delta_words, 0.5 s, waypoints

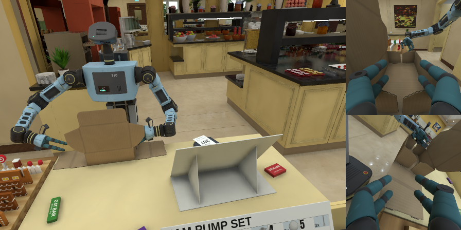R -620 630 943, 92 39 5, 29 -58 -77, 46, tips 18 -31 131, 19 31 131, -19 31 131, -19 -31 131. L -251 588 970, -99 7 -16, -16 1 99, 65, tips 19 41 131, 19 -41 131, -19 -40 131, -19 40 131. Base. Camera 1491, -1 44 90, 100 3 0

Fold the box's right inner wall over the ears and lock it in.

R left 41 down 26 away 19 tipnear 23 ccw 6 tipright 2 open 1t500500500i500500500m500500500r500500500 L down 7 near 1 tipleft 1 open 1t500500500i500500500m500496500r500504501 B500500500
